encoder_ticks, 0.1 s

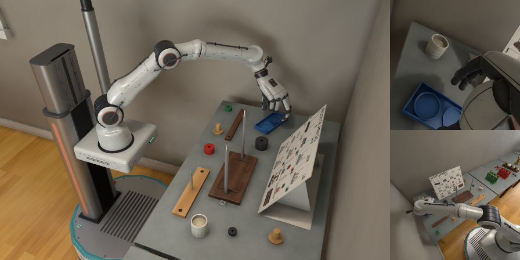R joints -41 47 60 -59 72 60, 714 413 76, 0 -1 -100, 91 -41 0, 94, tips 22 9 177, 34 124 178, 9 124 178, -14 57 94, -30 56 85. Torso joints 417. Base. Camera 914 -966 1055, -32 71 -62, 92 38 -4
1586,2579,2736,1381,2870,2732,94,22,9,177,34,124,178,9,124,178,-14,57,94,-30,56,85,417,0,0,2048

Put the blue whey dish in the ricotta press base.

1586,2575,2752,1380,2858,2745,95,22,9,177,34,124,178,9,124,178,-14,57,94,-30,56,85,417,0,0,2048
